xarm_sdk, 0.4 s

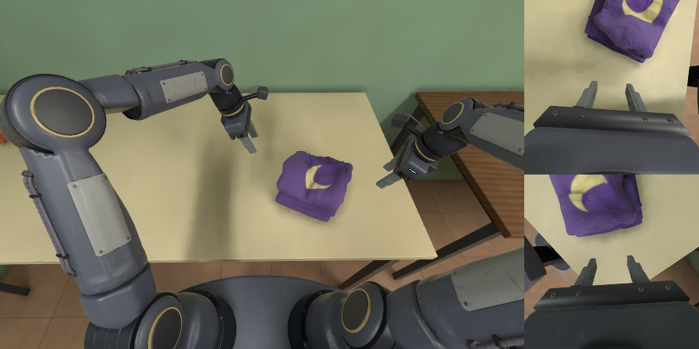R 404 -330 176, 15 23 -96, 84 -55 -1, 56. L 527 27 175, -1 -35 -93, -100 7 -1, 52. Base. Head 0 54. Camera 45 -1 680, 58 0 -81, 0 -100 0
right.set_servo_cartesian([403.5, -330.4, 175.7, -179.7, -15.9, 56.6])
right.set_gripper_position(432)
left.set_servo_cartesian([527.5, 26.8, 175.2, -179.1, -20.8, -94.3])
left.set_gripper_position(405)
base.move(0.0, 0.0, 0.0)
head.move(-0.1, 54.3)

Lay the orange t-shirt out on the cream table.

right.set_servo_cartesian([400.5, -333.7, 194.9, -179.7, -14.2, 48.4])
right.set_gripper_position(408)
left.set_servo_cartesian([519.7, 58.3, 193.8, -179.4, -22.9, -77.4])
base.move(0.0, 0.2, 0.0)
